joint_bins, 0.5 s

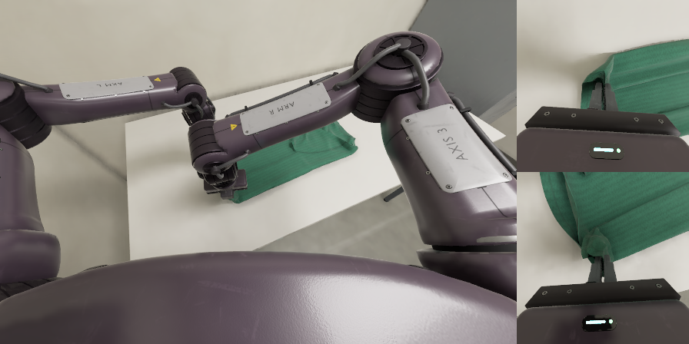R joints 101 -4 -108 102 -71 -5 8, 377 93 78, 21 3 -98, 14 -99 0, 4. L joints 97 35 -109 94 -69 -8 -24, 556 167 78, 24 3 -97, 14 -99 0, 4. Torso joints 703. Base. Head 0 58. Camera 125 2 600, 53 0 -85, 0 -100 0

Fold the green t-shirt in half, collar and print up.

138 142 130 139 128 135 125 8 132 116 133 120 120 134 132 0 128 128 128 128 128 128
